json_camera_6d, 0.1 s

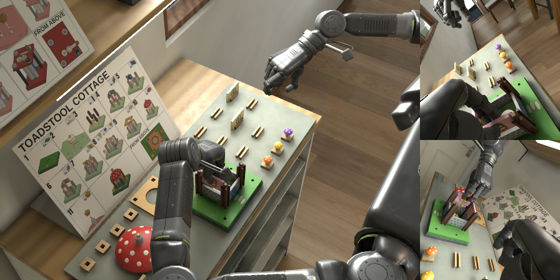R 178 -121 1386, -26 75 61, -80 18 -57, 31, tips 16 15 107, 16 79 109, 6 43 74, -10 40 66, -21 39 60. L 7 89 1276, 4 64 77, -48 69 -55, 2, tips 15 -38 125, 24 -54 126, 6 -56 125, -10 -42 58, -22 -41 52. Base. Camera 2014, 0 -65 -76
{"right": {"position": [0.178, -0.121, 1.386], "rotation": [0.534, 0.639, -0.553, -0.804, 0.182, -0.567], "gripper": 0.031, "thumb": [0.016, 0.015, 0.107], "index": [0.016, 0.079, 0.109], "middle": [0.006, 0.043, 0.074], "ring": [-0.010, 0.040, 0.066], "little": [-0.021, 0.039, 0.060]}, "left": {"position": [0.007, 0.089, 1.276], "rotation": [0.879, 0.345, -0.330, -0.476, 0.689, -0.546], "gripper": 0.002, "thumb": [0.015, -0.038, 0.125], "index": [0.024, -0.054, 0.126], "middle": [0.006, -0.056, 0.125], "ring": [-0.010, -0.042, 0.058], "little": [-0.022, -0.041, 0.052]}, "base": [0.000, 0.000, 0.000]}

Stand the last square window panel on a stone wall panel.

{"right": {"position": [0.179, -0.121, 1.386], "rotation": [0.534, 0.640, -0.553, -0.803, 0.181, -0.567], "gripper": 0.031, "thumb": [0.016, 0.015, 0.107], "index": [0.016, 0.079, 0.109], "middle": [0.006, 0.043, 0.074], "ring": [-0.010, 0.040, 0.066], "little": [-0.021, 0.039, 0.059]}, "left": {"position": [0.008, 0.094, 1.280], "rotation": [0.879, 0.345, -0.331, -0.476, 0.689, -0.546], "gripper": 0.000, "thumb": [0.016, -0.047, 0.122], "index": [0.023, -0.049, 0.124], "middle": [0.006, -0.052, 0.124], "ring": [-0.010, -0.042, 0.057], "little": [-0.021, -0.040, 0.053]}, "base": [0.000, 0.000, 0.000]}
